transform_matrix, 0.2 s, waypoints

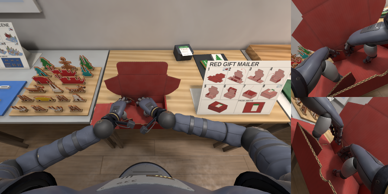R 459 21 829, 29 21 -93, 76 55 36, 52, tips 15 14 124, 21 80 125, 4 80 125, -13 80 122, -27 83 109. L 442 95 847, 29 -25 -92, -95 2 -31, 94, tips 17 7 124, 21 -101 126, 4 -103 125, -12 -103 122, -28 -102 104. Base. Head 0 56. Camera 120 0 1449, 57 0 -82, 0 -100 0
right matrix: -0.588 0.756 0.289 0.459 0.809 0.548 0.211 0.021 0.001 0.358 -0.934 0.829; gripper: 0.052; thumb: 0.015 0.014 0.124; index: 0.021 0.080 0.125; middle: 0.004 0.080 0.125; ring: -0.013 0.080 0.122; little: -0.027 0.083 0.109
left matrix: -0.093 -0.951 0.294 0.442 -0.969 0.018 -0.248 0.095 0.231 -0.307 -0.923 0.847; gripper: 0.094; thumb: 0.017 0.007 0.124; index: 0.021 -0.101 0.126; middle: 0.004 -0.103 0.125; ring: -0.012 -0.103 0.122; little: -0.028 -0.102 0.104
base: 0.000 0.000 0.000
head: 0.000 0.969

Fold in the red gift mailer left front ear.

right matrix: -0.594 0.749 0.291 0.459 0.804 0.555 0.214 0.020 -0.002 0.361 -0.933 0.823; gripper: 0.057; thumb: 0.015 0.008 0.124
left matrix: -0.092 -0.952 0.293 0.443 -0.969 0.017 -0.248 0.095 0.231 -0.306 -0.923 0.847; gripper: 0.096; thumb: 0.016 0.009 0.123; index: 0.021 -0.108 0.122; middle: 0.004 -0.104 0.125
base: 0.000 0.000 0.001
